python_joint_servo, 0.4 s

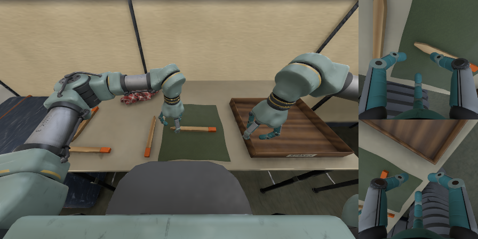R joints 100 64 -89 132 -119 115 30, 357 -285 142, 0 0 -100, -100 0 0, 47, tips 0 -32 147, 27 16 146, -27 16 146. L joints 86 18 -86 104 -131 114 9, 448 25 77, 0 0 -100, 78 -63 0, 57, tips 0 37 147, 32 -18 147, -32 -18 146. Torso joints 277. Base. Head 0 50. Camera 103 -2 528, 64 0 -77, 0 -100 0
right.servo_j([1.748, 1.114, -1.562, 2.306, -2.070, 2.014, 0.529])
right.gripper.move(0.047)
right.move_thumb(0.000, -0.032, 0.147)
right.move_index(0.027, 0.016, 0.146)
right.move_middle(-0.027, 0.016, 0.146)
left.servo_j([1.507, 0.314, -1.505, 1.823, -2.281, 1.996, 0.164])
left.gripper.move(0.057)
left.move_thumb(0.000, 0.037, 0.147)
left.move_index(0.032, -0.018, 0.147)
left.move_middle(-0.032, -0.018, 0.146)
torso.move(0.277)
base.move(0.000, 0.000, 0.000)
head.move(-0.001, 0.872)

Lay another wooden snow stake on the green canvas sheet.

right.servo_j([1.737, 1.116, -1.566, 2.309, -2.078, 2.003, 0.535])
right.gripper.move(0.048)
left.servo_j([1.550, 0.468, -1.571, 1.940, -2.210, 1.907, -0.312])
left.gripper.move(0.058)
left.move_index(0.032, -0.018, 0.146)
torso.move(0.282)
